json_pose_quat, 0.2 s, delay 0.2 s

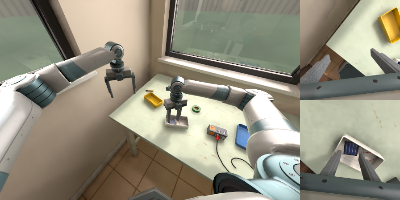R 496 -299 46, -13 1 -99, -3 -100 0, 55. L 682 -21 192, 0 0 -100, 0 -100 0, 128. Camera 136 -27 625, 70 -22 -69, -30 -95 0
{"right": {"position": [0.496, -0.299, 0.046], "rotation": [0.003, -0.998, 0.017, 0.066], "gripper": 0.055}, "left": {"position": [0.682, -0.021, 0.192], "rotation": [0.001, -1.000, 0.000, 0.001], "gripper": 0.128}}

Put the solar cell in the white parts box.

{"right": {"position": [0.506, -0.299, 0.124]}, "left": {"rotation": [0.000, -1.000, -0.001, 0.000]}}
